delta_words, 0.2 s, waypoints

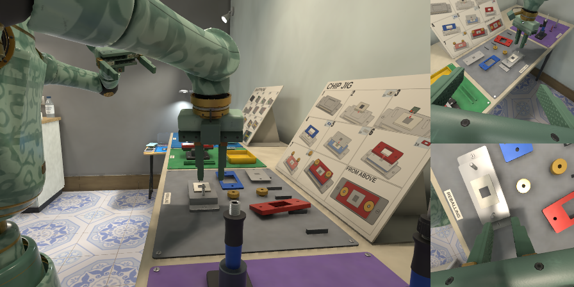R -6 148 486, 1 98 21, 100 -1 0, 28. L -231 -60 771, 68 50 -54, -69 21 -69, 110. Camera 220, 0 18 98, 100 -2 0

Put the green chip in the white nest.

R right 17 down 13 near 44 tipnear 6 cw 6 tipleft 1 L right 0
